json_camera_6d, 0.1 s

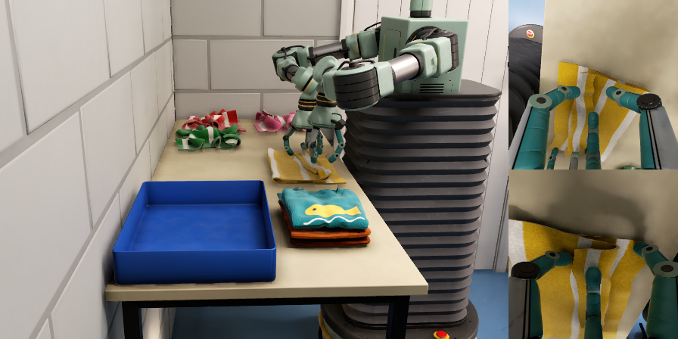R 164 -51 1710, -4 95 30, 94 14 -31, 73, tips 0 -44 143, 63 36 147, 15 -9 114. L 190 -37 1493, -7 95 30, -64 19 -75, 46, tips 0 31 147, 27 -15 147, -27 -16 147. Base. Camera 506, 1 -95 -31
{"right": {"position": [0.164, -0.051, 1.710], "rotation": [0.341, -0.274, 0.899, 0.939, 0.140, -0.313], "gripper": 0.073, "thumb": [0.000, -0.044, 0.143], "index": [0.063, 0.036, 0.147], "middle": [0.015, -0.009, 0.114]}, "left": {"position": [0.190, -0.037, 1.493], "rotation": [0.769, 0.246, -0.590, -0.635, 0.188, -0.749], "gripper": 0.046, "thumb": [0.000, 0.031, 0.147], "index": [0.027, -0.015, 0.147], "middle": [-0.027, -0.016, 0.147]}, "base": [0.000, 0.000, 0.000]}

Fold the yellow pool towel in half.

{"right": {"position": [0.164, -0.047, 1.710], "rotation": [0.341, -0.273, 0.899, 0.939, 0.141, -0.313], "gripper": 0.073, "thumb": [0.000, -0.043, 0.143], "index": [0.063, 0.036, 0.147], "middle": [0.015, -0.009, 0.114]}, "left": {"position": [0.190, -0.037, 1.493], "rotation": [0.769, 0.246, -0.590, -0.635, 0.188, -0.749], "gripper": 0.046, "thumb": [0.000, 0.031, 0.147], "index": [0.027, -0.016, 0.147], "middle": [-0.027, -0.016, 0.147]}, "base": [0.000, 0.000, 0.000]}
